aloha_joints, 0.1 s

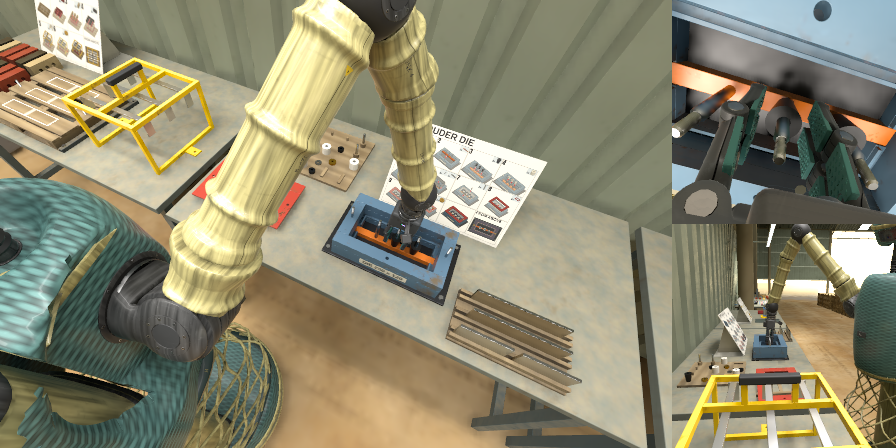R joints 148 19 -37 123 31 -20 -58, 494 -576 73, 9 2 -100, -22 -97 -4, 44. Torso joints 650. Base. Camera -53 -472 863, 57 9 -82, 23 -97 5
[2.575, 0.337, -0.654, 2.147, 0.546, -0.349, -1.006, 0.39, 0.650, 0.000, 0.000, 0.000]

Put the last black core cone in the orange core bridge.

[2.589, 0.293, -0.675, 2.147, 0.536, -0.395, -0.986, 0.39, 0.650, 0.000, 0.000, 0.000]
